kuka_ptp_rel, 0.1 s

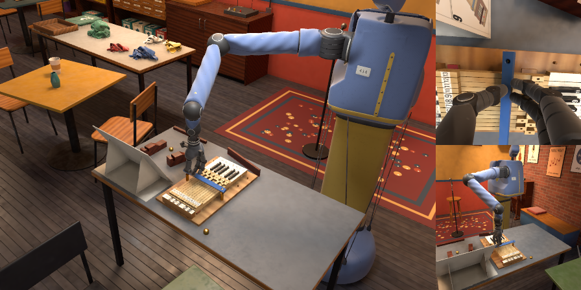R joints 85 72 -111 86 -66 1 -63, 647 -698 102, -3 1 -100, -98 21 4, 3, tips 0 -13 174, 15 13 176, -15 13 176. Torso joints 861. Base. Camera 1999 87 1293, -75 -37 -55, -45 89 2

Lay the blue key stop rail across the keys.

PTP_REL {A1 -0.42, A2 -0.24, A3 -0.04, A4 -0.45, A5 0.41, A6 0.10, A7 -0.16}
GRIP(0.2)
